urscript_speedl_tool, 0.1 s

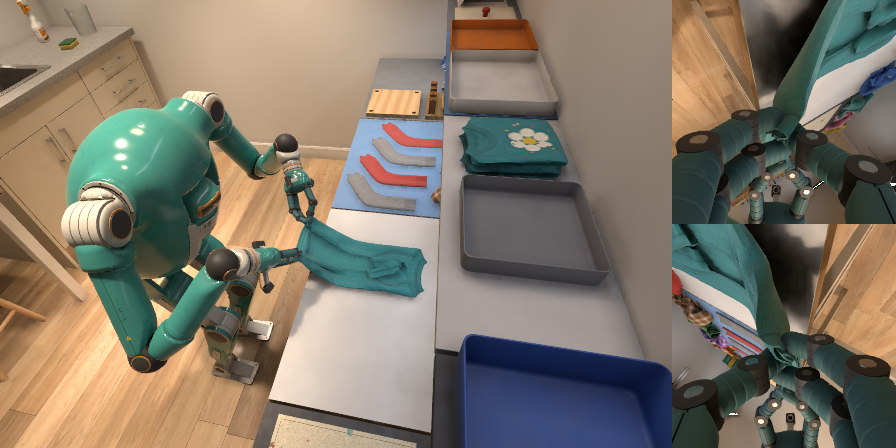R -170 773 651, 54 61 59, -81 56 17, 0, tips 0 -7 145, 12 6 147, -12 -3 145. L -141 770 786, 25 59 -77, 81 -56 -17, 0, tips 0 6 146, 12 -8 148, -12 -2 145. Base. Camera 877, -5 71 70, 100 7 0

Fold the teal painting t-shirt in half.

speedl(in_tool([-0.034, -0.030, -0.035, -0.33, 0.00, 0.34]), a=5) # right
rq_move(255) # right
set_thumb([0.000, 0.000, 0.000]) # right
set_index([0.000, 0.000, 0.000]) # right
set_middle([0.000, 0.000, 0.000]) # right
speedl(in_tool([-0.034, 0.034, -0.044, 0.35, -0.02, -0.31]), a=5) # left
rq_move(255) # left
set_thumb([0.000, 0.000, 0.000]) # left
set_index([0.000, 0.000, 0.000]) # left
set_middle([0.000, 0.000, 0.000]) # left
set_base([0.000, 0.000, 0.00])
